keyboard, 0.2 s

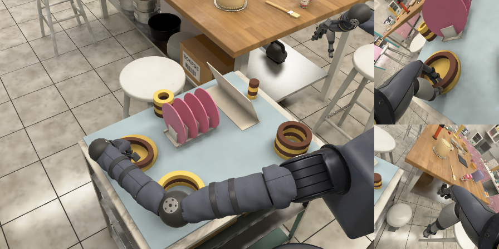R 531 866 1210, 0 100 0, -31 0 95, 96, tips 15 -12 123, 21 106 124, 4 106 125, -13 107 122, -28 104 102. L -219 1072 795, 0 100 0, -23 0 -97, 10, tips 15 -34 124, 24 -58 125, 6 -59 125, -10 -43 56, -22 -42 51. Base. Camera 1128, 0 74 67, 100 0 0

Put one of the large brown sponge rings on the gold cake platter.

L> d1 f5 z3 thumb 0 6 1 index 0 -4 1 middle 0 -5 1
